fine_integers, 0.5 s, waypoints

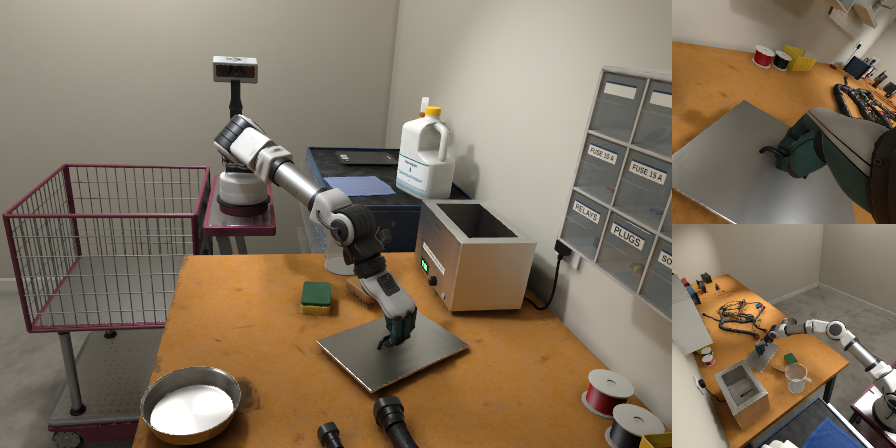R 578 -882 891, 10 7 -99, 51 -86 -1, 0, tips 15 42 123, 22 53 125, 4 49 124, -13 49 122. Camera 296 -1665 1463, 17 91 -38, 99 -16 6
57827,-88212,89081,-29876,-8100,-1826,0,1535,4226,12349,2187,5326,12470,361,4899,12421,-1261,4947,12159

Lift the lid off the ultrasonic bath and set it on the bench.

57951,-88234,88559,-29883,-8099,-1824,0,1534,4325,12300,2136,5274,12418,362,4896,12420,-1261,4946,12161
